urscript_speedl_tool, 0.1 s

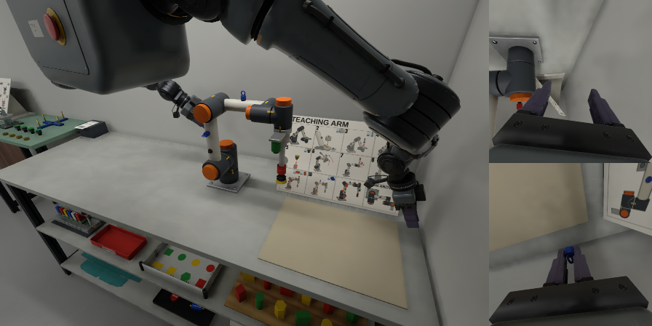R 470 528 528, 38 91 -20, 51 -3 86, 17. L -170 374 1021, 75 66 -3, 32 -32 89, 72. Base. Camera 585, -2 51 86, 100 5 0

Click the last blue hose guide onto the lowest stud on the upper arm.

speedl(in_tool([0.156, -0.081, -0.131, -0.38, 0.18, 0.26]), a=5) # right
rq_move(255) # right
speedl(in_tool([0.000, 0.000, 0.000, 0.00, 0.00, 0.00]), a=5) # left
rq_move(61) # left
set_base([0.000, 0.000, 0.00])
